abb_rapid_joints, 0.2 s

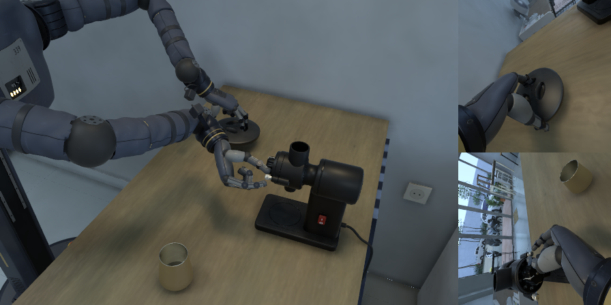R joints 79 -1 -106 61 21 -100 -129, 709 -72 167, 98 -19 0, -16 -83 -54, 5, tips 15 32 124, 15 62 125, 6 42 69, -10 41 62, -22 39 57. L joints 94 55 -123 108 -146 49 -92, 570 278 48, 8 1 -100, -99 -9 -8, 88, tips 14 8 124, 24 -95 125, 6 -97 126, -10 -42 56, -22 -42 51. Torso joints 730. Base. Camera 730 -697 717, -12 78 -61, 99 17 1
T_ROB_R: MoveAbsJ [78.9,-1.5,-105.6,61.1,21.4,-99.9,-129.1], vmax, fine, tool0;
T_ROB_R: g_MoveTo 5.0;
T_ROB_R: Set_thumb [15.3,31.9,124.0];
T_ROB_R: Set_index [15.3,62.4,125.1];
T_ROB_R: Set_middle [6.5,41.5,69.4];
T_ROB_R: Set_ring [-9.8,41.1,62.2];
T_ROB_R: Set_little [-21.6,39.2,56.6];
T_ROB_L: MoveAbsJ [94.3,55.4,-122.8,107.8,-146.4,48.7,-91.5], vmax, fine, tool0;
T_ROB_L: g_MoveTo 88.4;
T_ROB_L: Set_thumb [14.5,7.9,124.2];
T_ROB_L: Set_index [23.7,-94.5,125.5];
T_ROB_L: Set_middle [6.0,-96.5,125.9];
T_ROB_L: Set_ring [-10.2,-42.4,56.1];
T_ROB_L: Set_little [-21.8,-41.8,51.2];
Set_torso [729.8];
Set_base [0.0,0.0,0.0];

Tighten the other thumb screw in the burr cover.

T_ROB_R: MoveAbsJ [78.7,-1.9,-105.7,60.5,21.4,-100.1,-129.2], vmax, fine, tool0;
T_ROB_R: g_MoveTo 6.0;
T_ROB_R: Set_thumb [14.4,31.6,124.4];
T_ROB_R: Set_index [15.6,61.6,125.0];
T_ROB_R: Set_middle [6.5,41.7,70.9];
T_ROB_R: Set_ring [-9.6,41.0,64.7];
T_ROB_R: Set_little [-21.5,39.0,58.9];
T_ROB_L: MoveAbsJ [94.3,55.4,-122.8,107.7,-146.4,48.6,-91.5], vmax, fine, tool0;
T_ROB_L: g_MoveTo 73.5;
T_ROB_L: Set_thumb [14.8,-12.1,127.2];
T_ROB_L: Set_index [24.2,-81.6,126.5];
T_ROB_L: Set_middle [3.4,-87.8,126.0];
T_ROB_L: Set_ring [-10.6,-42.0,56.5];
T_ROB_L: Set_little [-21.2,-41.4,51.6];
Set_base [0.1,0.0,0.0];
